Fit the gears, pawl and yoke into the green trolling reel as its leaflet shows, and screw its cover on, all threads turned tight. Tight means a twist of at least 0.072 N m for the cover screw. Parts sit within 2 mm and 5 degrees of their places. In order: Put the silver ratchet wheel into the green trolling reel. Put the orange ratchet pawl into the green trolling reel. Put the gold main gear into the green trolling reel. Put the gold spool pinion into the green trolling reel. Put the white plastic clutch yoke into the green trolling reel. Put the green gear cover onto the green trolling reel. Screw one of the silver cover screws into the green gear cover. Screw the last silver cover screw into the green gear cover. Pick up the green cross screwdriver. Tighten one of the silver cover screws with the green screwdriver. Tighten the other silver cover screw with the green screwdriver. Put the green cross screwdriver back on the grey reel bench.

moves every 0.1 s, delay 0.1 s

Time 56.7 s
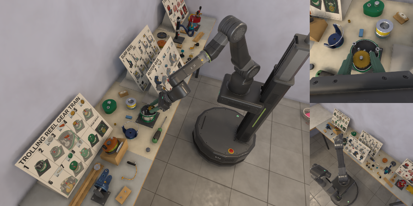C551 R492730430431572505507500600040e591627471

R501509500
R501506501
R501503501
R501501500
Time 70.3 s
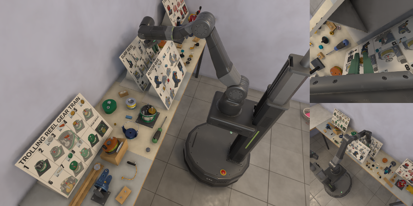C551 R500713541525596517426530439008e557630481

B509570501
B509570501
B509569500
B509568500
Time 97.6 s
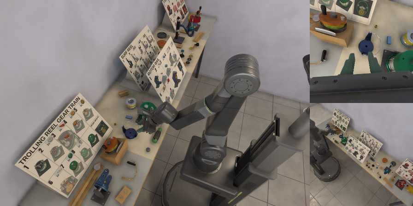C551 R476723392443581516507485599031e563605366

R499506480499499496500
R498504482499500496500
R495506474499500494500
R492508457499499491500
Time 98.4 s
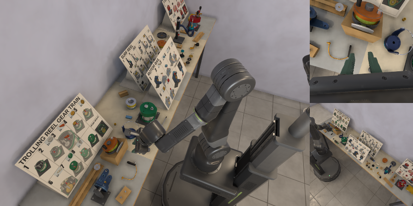C551 R471728363460591512502488599031e555606360

R492509445497498486500
R492509445496498485500
R493509448495498484500
R495510453495498484500
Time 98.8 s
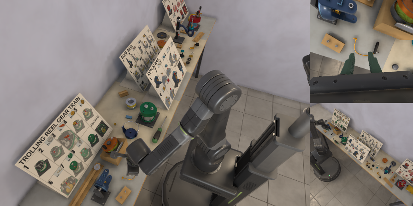C551 R467732338479598507497492600031e542609350

R497514464496498487500
R498518477497499491500
R498514490497500495500
R499505498
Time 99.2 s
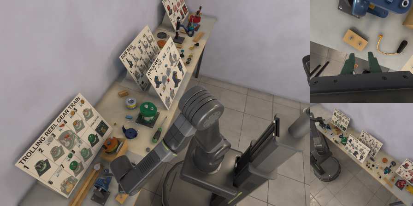C551 R466739321499600501493499600031e530615341

hold
R501499501
hold
hold
hold
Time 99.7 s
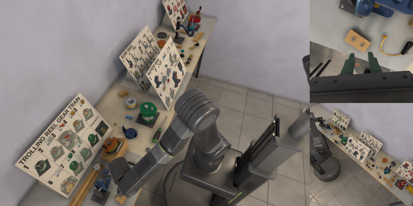C551 R465740321500600500493500600031e528616340

R500500502
hold
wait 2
R497510500500500500489
R494520500
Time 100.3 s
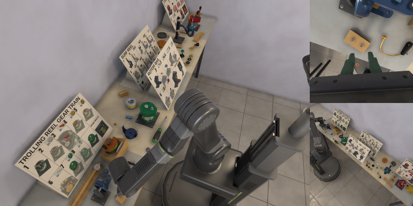C551 R465740321500600500493500600031e528616340

R494522501
R496518501
R498512501500500501500
R500507501
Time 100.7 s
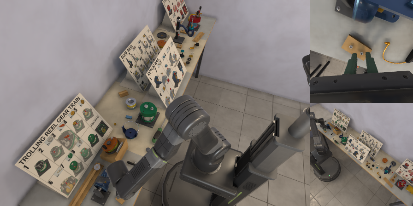C551 R463749321500600500493500600020e521620337

R501504501
hold
R500500500
hold
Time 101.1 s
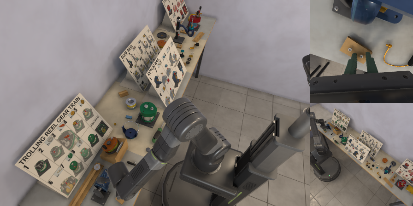C551 R462752321500600500493500600020e519621336

hold
R501500501
R501500501500500500480
hold
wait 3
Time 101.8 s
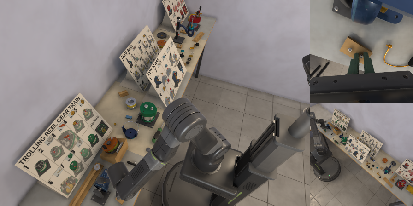C551 R462752321500600500493500600008e519621336

hold
R501498500
R501489501
R501480502
R503471510500502500500
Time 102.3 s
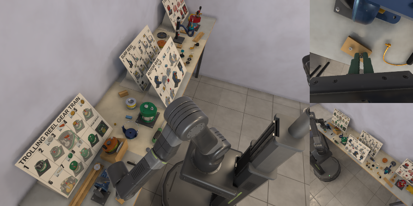C551 R462747321500600500493500600008e522619337

R504467522500505499500
R507471539499509498500
R510480552499511498500
R511484558500512499500
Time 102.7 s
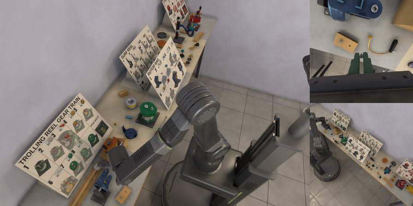C551 R465736334501600498503502600008e529614345

R511485559501511499500
R511485559501511500500
R511486559501511500500
R511487560501511500500
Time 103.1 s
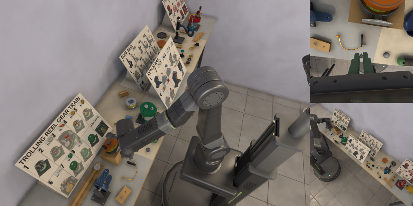C551 R470730360501600498521502598008e537610357

R510488560501511499500
R510488560502511499500
R510488560502511500500
R511489560502511500500
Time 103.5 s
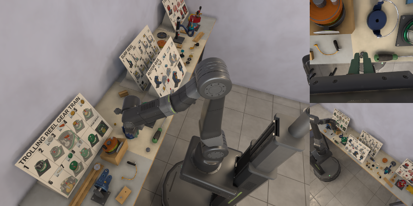C551 R475723389502600498539501592008e544608367

R510489561502512500500
R509489561502512501500
R509491559501512501500
R508501550501512500500
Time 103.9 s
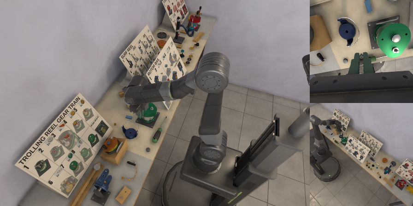C551 R479719413500600499554501584008e544608372

R506513540501510500500
R503518522
R501517507
R500510500
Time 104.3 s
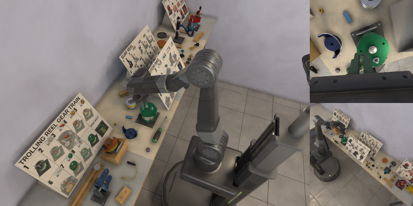C551 R482725427500600499563500578008e539610379

hold
hold
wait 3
R501500498
hold
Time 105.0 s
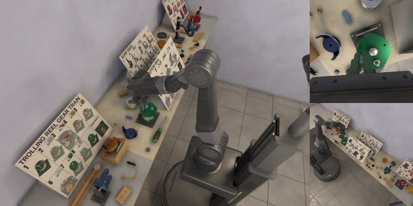C551 R482726427500600500563500578008e538611380

hold
hold
R500501500
R500504499500501501500
R500505499
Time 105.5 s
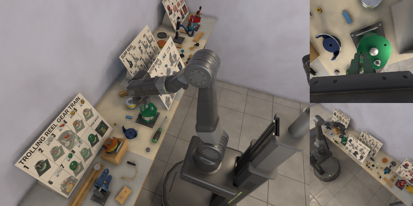C551 R482727426500600500563500578008e537611380

R500504500
R500503500
R501504500
R501504499
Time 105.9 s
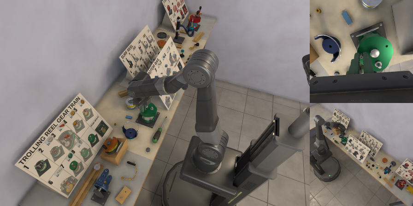C551 R482729426499600500563501577008e536611380

R501503499
hold
R500501500500503500500
R500501500500521500500
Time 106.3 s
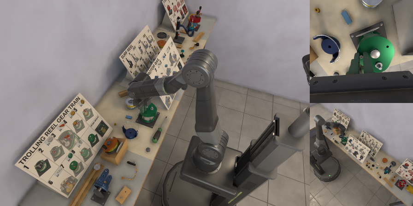C551 R482730426499600500564501577008e536611381

R500500499500541500500
R500500499500549500500
R500500499500550500500
R500500499500551500500
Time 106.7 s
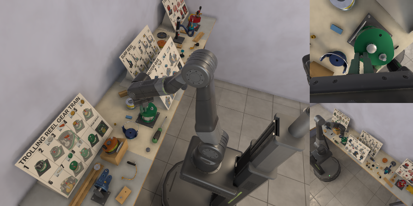C551 R482731426500600500596500527008e535612381

R500500499500551500500
R500500499500551500500
R500500499500551500500
R499500499500550501500
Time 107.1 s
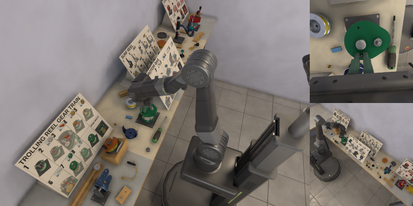C551 R482731426500600500587500451008e535612381

R499500499500550501500
R499500499500551501500
R499500499499551500500
R499500499499551500500
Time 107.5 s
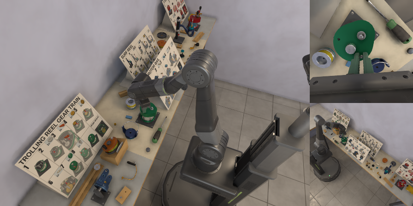C551 R482731426500600500527500404008e535611381

R499500500500551501500
R499500500500550501500
R499500500500550501500
R499499500500551500500
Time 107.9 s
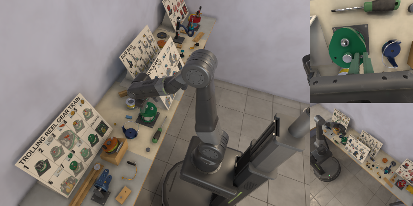C551 R482731426500600500452500412008e535612381

R499499500500551500500
R499499500500551501500
R499499500501551501500
R499499500500551501500
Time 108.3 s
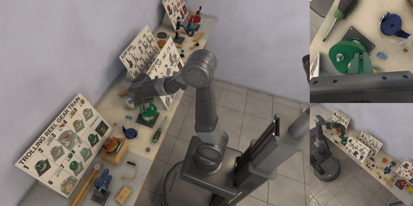C551 R482731426500600500402500482008e535612381

R500499500500550501500
R500499500500550500500
R500499500500551500500
R500499500500551500500
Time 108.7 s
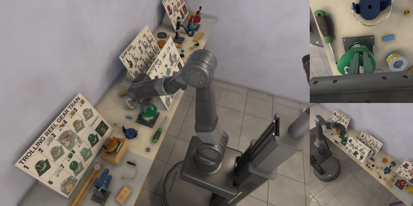C551 R482731426500600500412500548008e535612381

R500499500500550500500
R500499500500550500500
R500499500500551500500
R500499500501551500500
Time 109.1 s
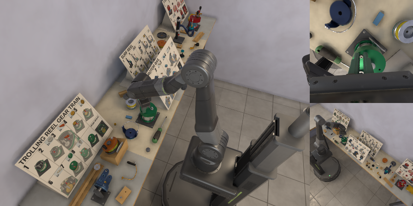C551 R482731426500600499472501596008e535612381

R500499500501547500500
R500499500500529501500
hold
hold
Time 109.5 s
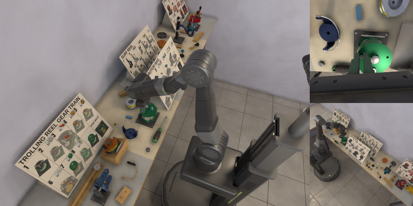C551 R482731426500600500526500596008e535612381

hold
R500499500500500500510
R500499500500500500506
hold
hold
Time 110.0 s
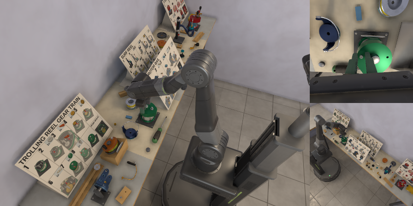C551 R481731426500600500527500596018e535612381

hold
hold
R501500499500496500500
R501501499500489500500
R501501500500477500500
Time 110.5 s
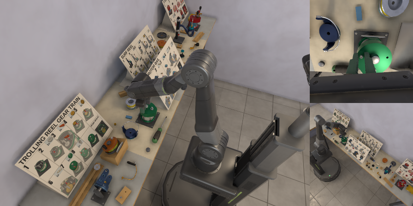C551 R482731426500600500524500597014e535612381

R501500500500461500500
R501500499500451500500
R501500499500448500500
R501499500500448500500
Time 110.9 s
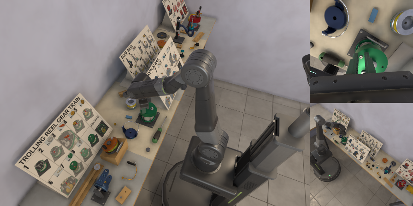C551 R482731426500600500470500596014e535612381

R501499500500449500500
R500500500500448501500
R500500499500448501500
R501499499500448500500
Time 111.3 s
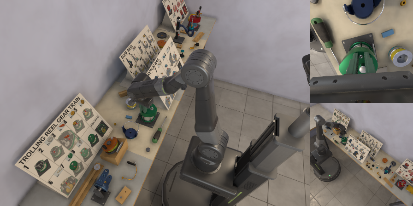C551 R482731426500600500407500536014e535612381

R501499500500448500500
R501499500500449500500
R501500500500449500500
R500500499500448500500
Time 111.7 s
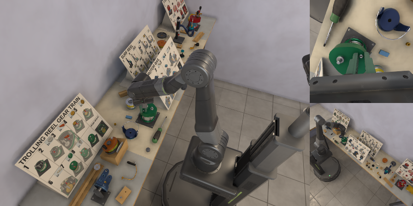C551 R482731426500600500405500467014e535612381

R500499499500448500500
R501499500501448500500
R501500500501448500500
R501500499500448500500
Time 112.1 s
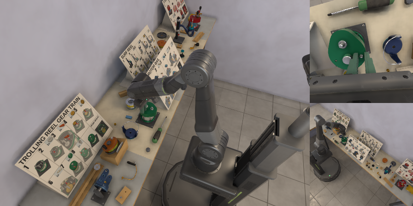C551 R482731426500600500467500406014e535612381

R500500499500448500500
R500499500500449500500
R501499500500449500500
R501500500500448500500
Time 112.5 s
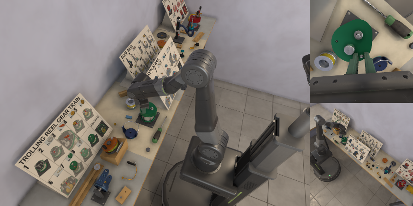C551 R482731426500600500536500407014e535612381

R501500499500448500500
R500499499500460500500
R500499500500481500500
hold
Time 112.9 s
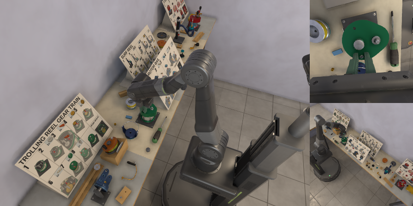C551 R482731426500600500589500454014e535612381

hold
hold
R501500499500500501486
hold
hold
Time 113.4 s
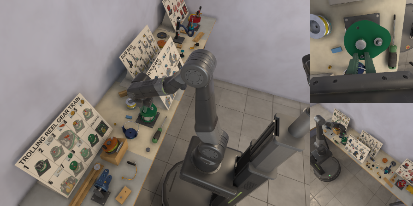C551 R482731426500600500591500458014e535612381

hold
R500499500
hold
R500499500500513500500
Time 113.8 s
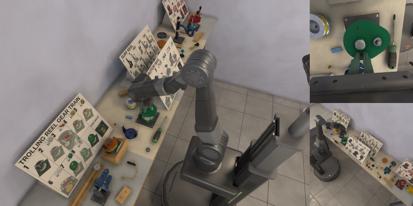C551 R482731426500600500591500458008e535612381

R500499500500535500500
R500499500500548500500
R500499500500553500500
R500499500500554500500
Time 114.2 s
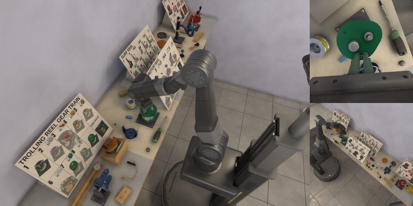C551 R482731426500600500555500417008e535612381

R500499500500553500500
R500499500500553500500
R500499500500554500500
R500499500500554500500
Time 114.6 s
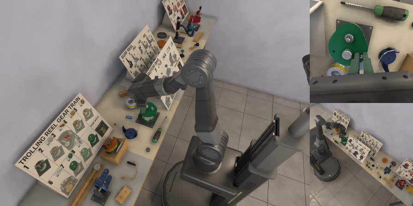C551 R482731426500600500476500403008e535612381

R500499500500553500500
R500499500500553500500
R500499500500554500500
R500499500500553500500
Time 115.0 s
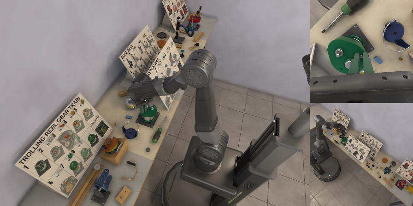C551 R482731426500600500412500452008e535612381

R500499500500553500500
R500499500500553500500
R500499500501554500500
R500499500501554500500
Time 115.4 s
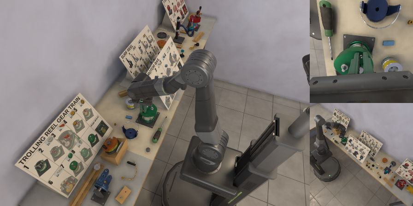C551 R482731426500600499405501531008e535612381

R500499500500553500500
R500499500500553501500
R500499500500553501500
R500499500500554500500
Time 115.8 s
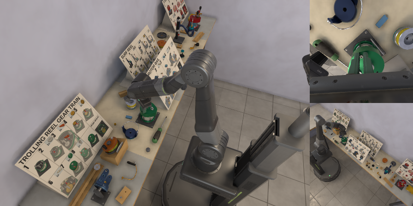C551 R482731426500600499458501591008e535612381

R500499500500554500500
R500499500501541500500
R500499500501519500500
hold
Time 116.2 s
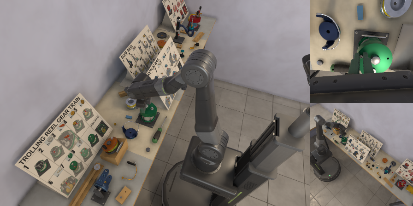C551 R482731426500600500525500597008e535612381

hold
R500499500500500500510
R500499500500500500506
hold
R500499500500499501500
hold
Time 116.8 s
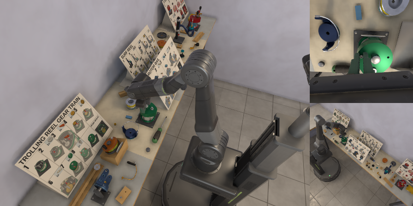C551 R482731426500600500526500596014e535612381

hold
R501500499500498500500
R501500499500492500500
R502500499500484500500
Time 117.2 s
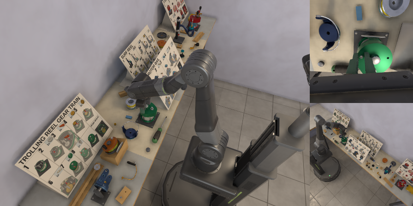C551 R482731426500600500523500597014e535612381

R502499500500469500500
R501499500500455500500
R500500499500449500500
R500500499500448500500
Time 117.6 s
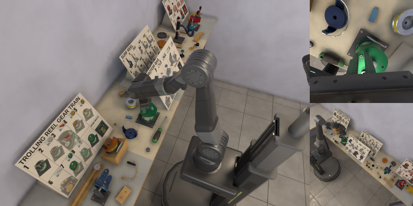C551 R482731426500600500470500595014e535612381

R501499500500448500500
R501499500500448500500
R501500500500448501500
R501500499500448501500
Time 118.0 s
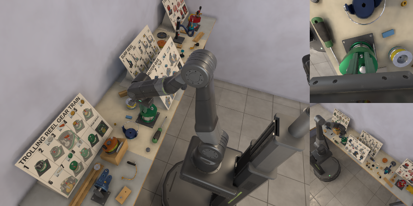C551 R482731426500600500410500544014e535612381

R501499499500448500500
R500500500500447500500
R500500500500447500500
R501499500501448500500
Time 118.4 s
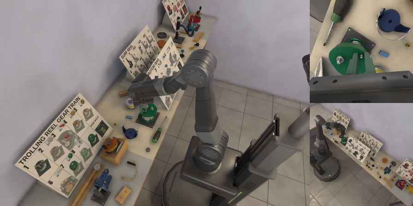C551 R482731426500600499406500465014e535612381

R501499499501448500500
R501500499500448500500
R500500500500448500500
R500499500500448500500
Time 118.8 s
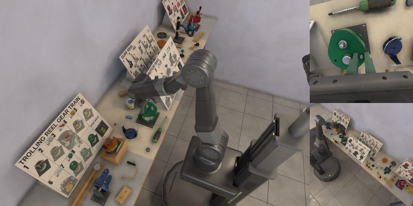C551 R482731426500600500460500408014e535612381

R501499499500448500500
R501500499500448500500
R501500500500448500500
R500499500500448500500
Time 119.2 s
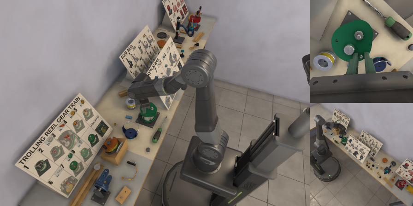C551 R482731426500600500548500412014e535612381

R500499500500448500500
R501500499500452500500
R501500499500470501500
hold
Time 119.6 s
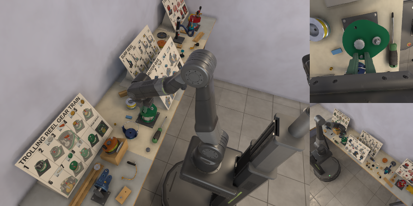C551 R482731426500600500590499457014e535612381

hold
hold
R501499500500500500486
hold
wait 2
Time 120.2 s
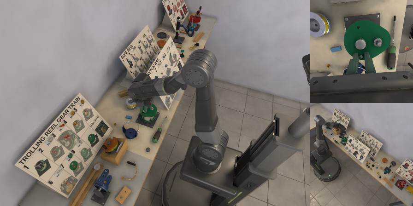C551 R482731426500600499592500461013e535612381

hold
hold
R501500499500512500500
R501500499500534500500
